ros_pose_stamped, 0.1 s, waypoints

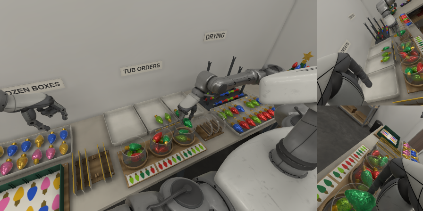R 458 -65 145, 0 -2 -100, -6 100 -2, 22, tips 14 23 134, 16 74 135, 7 48 67, -11 47 60. L 521 480 314, 6 -16 -99, -36 92 -17, 28, tips 14 -21 134, 17 -81 136, 7 -47 80, -11 -44 71. Base. Camera 31 328 685, 69 -37 -62, -46 -89 2
right_pose: {position: {x: 0.4583, y: -0.0647, z: 0.1454}, orientation: {x: -0.031, y: 0.999, z: -0.010, w: 0.002}}
right_gripper: {position: 0.0217}
right_thumb: {thumb_x: 0.0141, thumb_y: 0.0233, thumb_z: 0.1340}
right_index: {index_x: 0.0162, index_y: 0.0739, index_z: 0.1353}
right_middle: {middle_x: 0.0067, middle_y: 0.0484, middle_z: 0.0674}
right_ring: {ring_x: -0.0106, ring_y: 0.0467, ring_z: 0.0604}
left_pose: {position: {x: 0.5211, y: 0.4804, z: 0.3135}, orientation: {x: -0.187, y: 0.979, z: -0.085, w: 0.016}}
left_gripper: {position: 0.0275}
left_thumb: {thumb_x: 0.0136, thumb_y: -0.0206, thumb_z: 0.1342}
left_index: {index_x: 0.0166, index_y: -0.0814, index_z: 0.1357}
left_middle: {middle_x: 0.0069, middle_y: -0.0473, middle_z: 0.0798}
left_ring: {ring_x: -0.0107, ring_y: -0.0437, ring_z: 0.0709}
base: {forward: 0.0000, left: 0.0000, turn_left: 0.000}

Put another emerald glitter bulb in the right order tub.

right_pose: {position: {x: 0.4563, y: -0.0663, z: 0.1062}, orientation: {x: -0.033, y: 0.998, z: -0.052, w: 0.003}}
right_gripper: {position: 0.0072}
right_thumb: {thumb_x: 0.0149, thumb_y: 0.0349, thumb_z: 0.1320}
right_index: {index_x: 0.0185, index_y: 0.0630, index_z: 0.1322}
right_middle: {middle_x: 0.0067, middle_y: 0.0484, middle_z: 0.0673}
left_pose: {position: {x: 0.5216, y: 0.4799, z: 0.3135}, orientation: {x: -0.184, y: 0.979, z: -0.085, w: 0.016}}
left_thumb: {thumb_x: 0.0131, thumb_y: -0.0211, thumb_z: 0.1342}
left_middle: {middle_x: 0.0069, middle_y: -0.0473, middle_z: 0.0792}
left_ring: {ring_x: -0.0107, ring_y: -0.0438, ring_z: 0.0698}
base: {forward: 0.0005, left: -0.0003, turn_left: 0.000}
